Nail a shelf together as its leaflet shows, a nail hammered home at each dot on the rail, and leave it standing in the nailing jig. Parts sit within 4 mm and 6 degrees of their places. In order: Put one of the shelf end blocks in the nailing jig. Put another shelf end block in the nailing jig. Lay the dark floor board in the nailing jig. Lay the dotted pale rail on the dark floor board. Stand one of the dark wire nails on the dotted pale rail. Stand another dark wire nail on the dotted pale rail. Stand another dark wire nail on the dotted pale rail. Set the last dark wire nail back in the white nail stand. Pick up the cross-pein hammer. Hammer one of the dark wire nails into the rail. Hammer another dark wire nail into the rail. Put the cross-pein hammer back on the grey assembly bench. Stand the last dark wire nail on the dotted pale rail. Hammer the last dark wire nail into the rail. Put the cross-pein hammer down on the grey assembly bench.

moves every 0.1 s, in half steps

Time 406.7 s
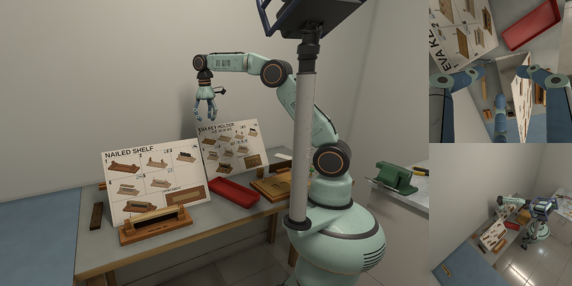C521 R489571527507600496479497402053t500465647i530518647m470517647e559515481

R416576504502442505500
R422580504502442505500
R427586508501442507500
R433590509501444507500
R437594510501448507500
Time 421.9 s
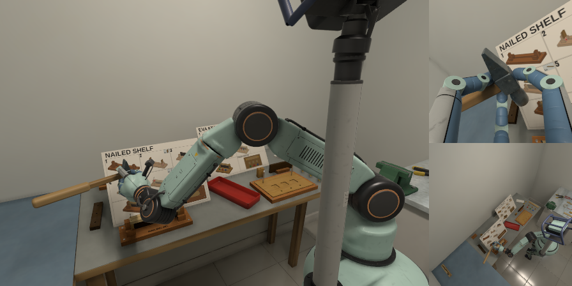C521 R420596432435497576533589531025t500484644i524515646m487511645e523538389

R506616481492492494500t503518490
R513718464484484491500t503518490
R505564489496494498500t503518490
R489338526512512507500t503517490
R492320529511514509500t503518490
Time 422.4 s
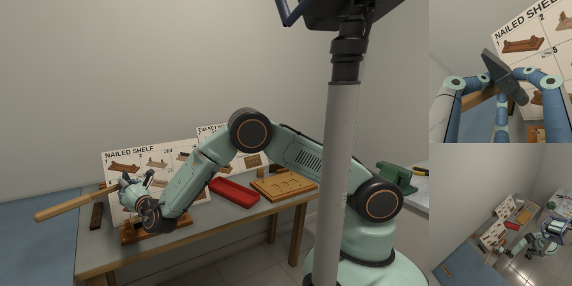C521 R420599431435497576532589531025t500484644i524514646m487511645e521542389

R501440509503504503500t503518490
R506614481492492494500t503518490i455479464
R512716466485484489500t503518491
R504566491496494498500t503517491
R491344522511510509500t503517491
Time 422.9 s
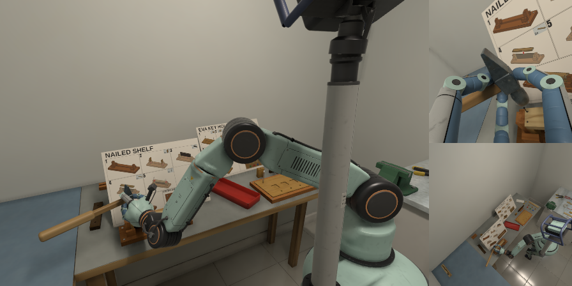C521 R420613429432501573533589530025t500484645i524515646m487511645e518548389

R501370507505506504500t503517490
R519514471492494494500t503517490
R512570466490492494500t503518490
R502530486496496498500t503517490
R503502499t503517491
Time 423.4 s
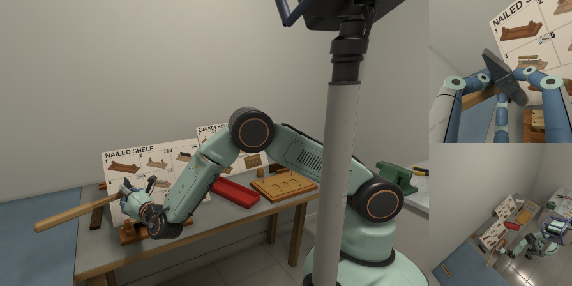C521 R422610426431504572534590528025t500484644i524515646m486511645e521541387

R504498502t503517491m535489475
Rt503517491
Rt503517491
R498474506504502502500t503517491
R492424518511508505500t503517491
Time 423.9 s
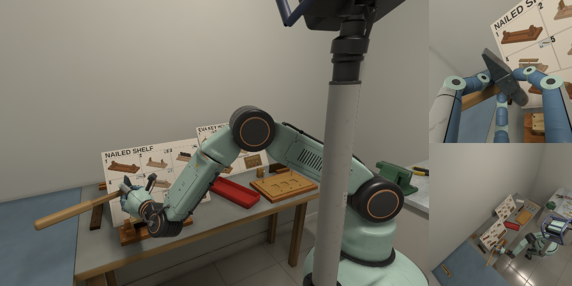C521 R422606427432502573534589530025t500484644i524515646m486511645e522541388

R491408522513510505500t503517491
R496448514507506503500t503517491
R502546501498498499500t503517491
R505684489486486492500t503517491
R505664489486486492500t503517491
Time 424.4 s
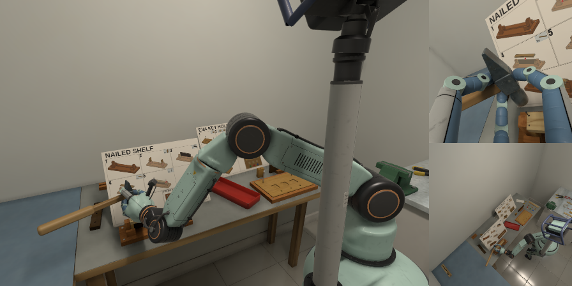C521 R422621428430505571536589529025t500484644i524515646m487512645e519546388

R498442504505504504500t503517491i455479464
R498334504510512506500t503516491m534488475
R508450482496500498500t503516491
R505562472490490494500t503516491
R499558482493492495500t503516491
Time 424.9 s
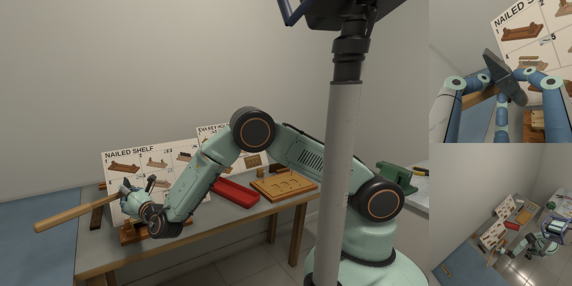C521 R421611425430505571536589529025t500484644i523516646m486511645e521541387

Rt503516491
Rt503516491m535488475
Rt503516491
Rt503516492
R500494500t503516492
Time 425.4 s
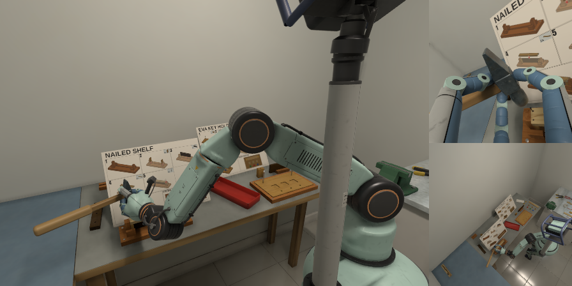C521 R421612425430506571536589529025t500484645i523516646m486511645e521541387

R498448516507506505500t503516491
R494400530516512509500t503516491
R496416526513510505500t503516491
R501484509t503516491
R503614493491492496500t503516491
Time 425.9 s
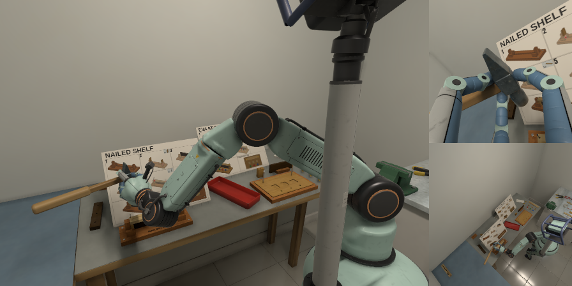C521 R421600429433498575535588533025t500484645i523516646m486511645e523538388

R507714483482484490500t503516491
R502568496494496498500t503516491
R495346511512512507500t503516491
R498320510511512509500t503517491
R505442504t503517491
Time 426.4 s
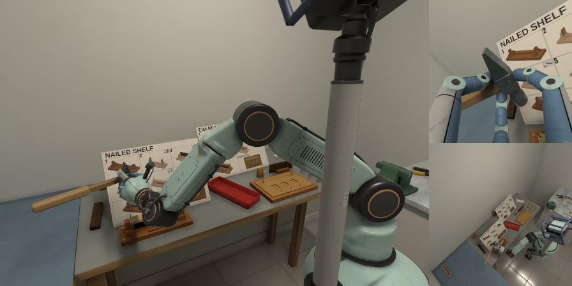C521 R421597429434498575534588533025t500484645i523515646m486510645e523538388

R501614492492492494500t503517491
R504716484483484489500t503517491
R502566496495494496500t503517492
R495340511513512510500t503516492
R500322511513514510500t503517491
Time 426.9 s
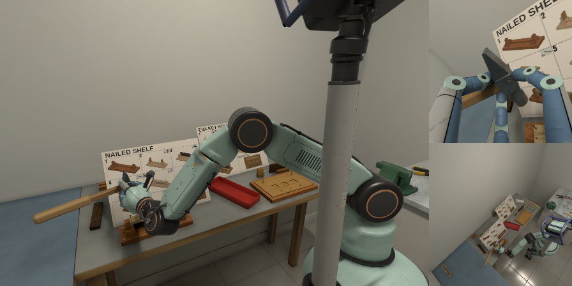C521 R421600429434497575534588533025t500483645i523515646m486510645e521542388

R503442503503504503500t503517491
R500614494492490494500t503517491i456478464
R504718486483484489500t503517491
R502570494494496498500t503517491
R497346507511512509500t503517491
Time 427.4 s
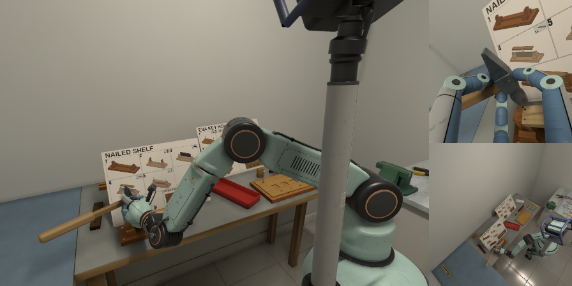C521 R420615428431502572536588531025t500483645i523515646m486510645e518548389

R502370494505506504500t503517491
R508514475491492496500t503517491
R502572475490490494500t503517491m536490475
R498532488t503517491
R503500499t503517491
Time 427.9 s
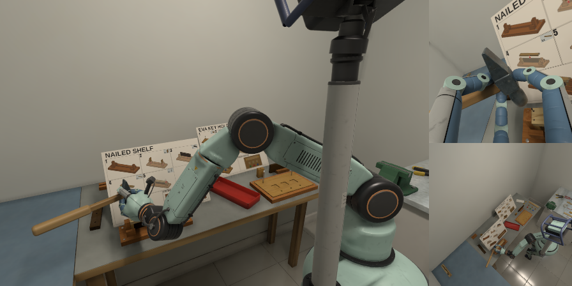C521 R421612424429505571536588530025t500483645i523515646m486510646e521541387

Rt503517491
Rt503517491
Rt503517491
R511498505500506500500t503517491
R537498515500516500500t503517491
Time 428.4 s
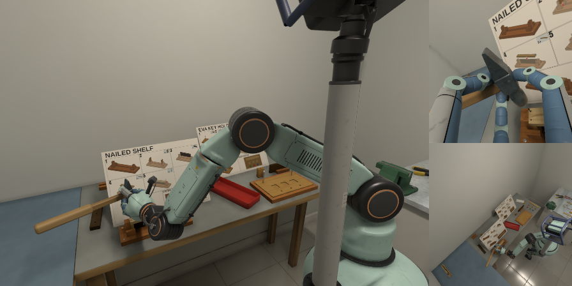C521 R424612426432506573537588528025t500483645i523515646m486510646e521541387

R563498526502526501500t503517491
R582498537502536501500t503517491
R593498543500542500500t503517491
R596498545500544500500t503517491
R596500545500546500500t503517491
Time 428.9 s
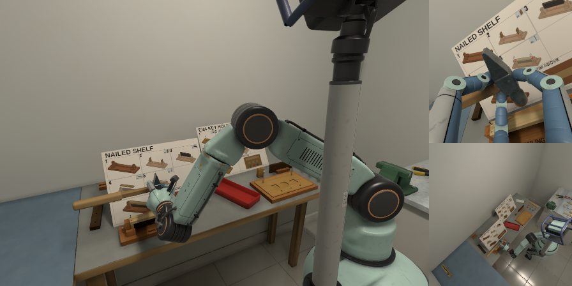C521 R447612436461505592545588515025t500483645i523515646m486510646e523539386

R596500545500546500500t503517491
R589500541502542501500t503517491
R572498535502534501500t503517491
R547498522500522500500t503517491
R522498509500512500500t503517491
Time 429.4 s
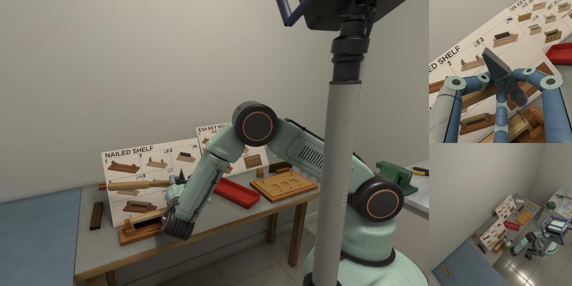C521 R467612445489505599547588501025t500483645i523515646m486510646e523538389

Rt503517491
Rt503517491
Rt503517491
R487472510506502500500t503517491
R458416528521506502500t503517491
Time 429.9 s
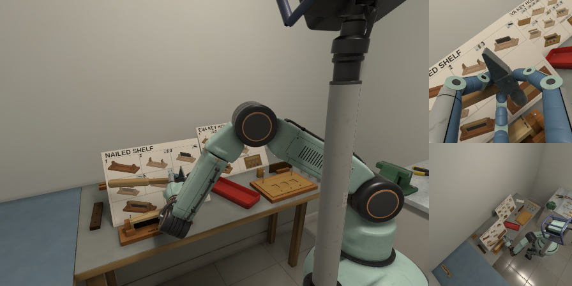C521 R465607447491501600548588504025t500484645i523515646m486510646e523538389

R452400532526508504500t503517491
R473440519t503517491
R496544500499496502500t503517491
R510684487485486500500t503517490
R509662489486488498500t503517490
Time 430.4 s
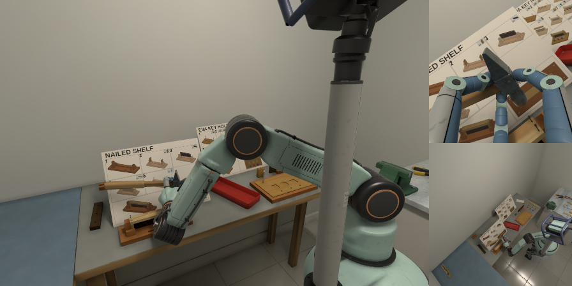C521 R461621449489498599547588507025t500484645i523516646m486511646e518547391

R497440503506504500500t503517490
R493308512516514502500t500526483i459475471m533478470
R501368509
R501522498497498501500
R504684486485486500500
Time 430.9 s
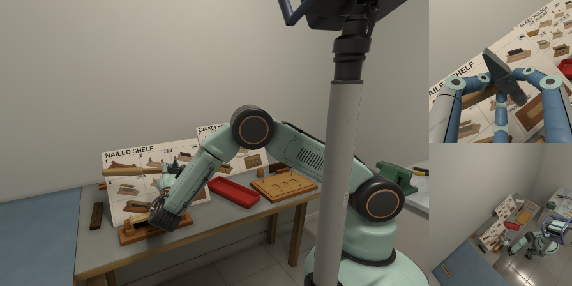C521 R460606450492494599546589509025t500484644i524515646m486510645e522541391

R507662488
R500444504506504500500
R498336504510510502500i458476469
R514460482495500502500
R515574469487492499500
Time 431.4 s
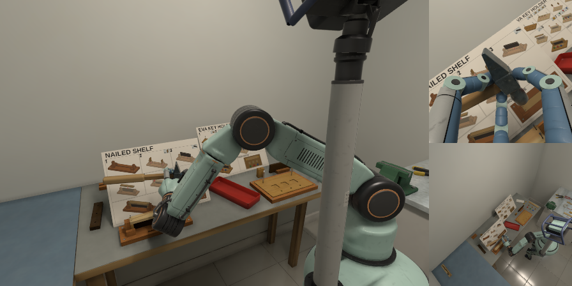C521 R462609447490497599546589507025t500484644i524514647m487511645e521541390

R505560478494494500500
R500514494
hold
hold
hold
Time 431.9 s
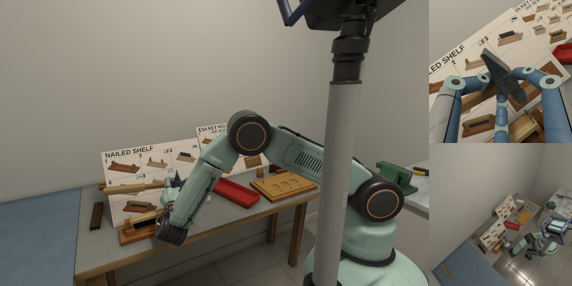C521 R462613445488499599546589506025t500484644i524514647m487511645e520544389

R488432519509510504500
R478376536516520509500
R486408529510514506500i457477468
R496490509
R507628488491492501500
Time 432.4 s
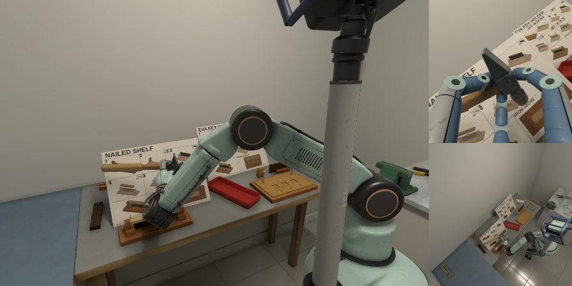C521 R459601450497492600543590508025t500484644i524514647m486510645e521541391

R513708479482486501500
R502542496496496500500
R489328515514510502500
R496328516513512501500m532478471
R503454503502504501500
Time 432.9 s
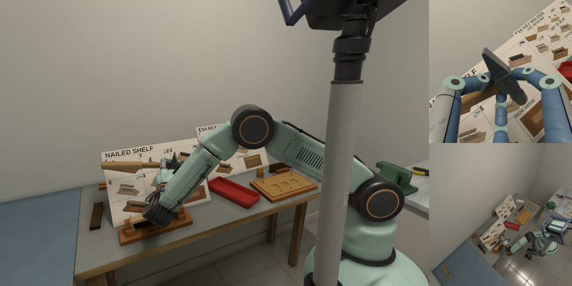C521 R459596451498492600543590508025t500484644i524514647m486510645e522541391

R505628489489490500500
R510710480485486500500
R502542494498498499500
R494344510513510501500
R510390496503504503500
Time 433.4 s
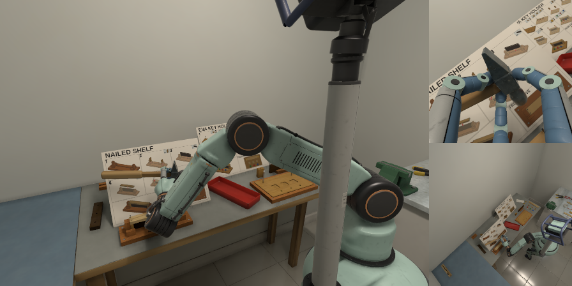C521 R460601449496493600542590508025t500483644i523514647m486509645e520544391

R528548470489494500500
R516578472492492499500
R505532487
R504502500
hold
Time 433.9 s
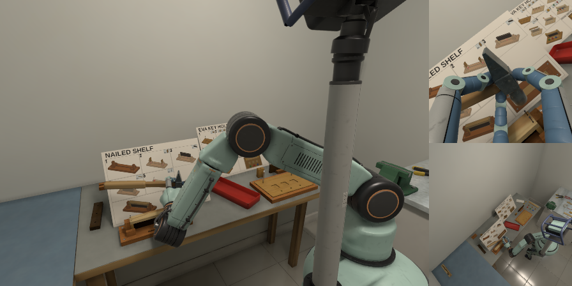C521 R463613445492498600543590505025t500483644i523515647m486509645e519545388

hold
hold
R486438518510506496500
R475386535520510493500t500526483i459476469m534480471
R482412527515506495500
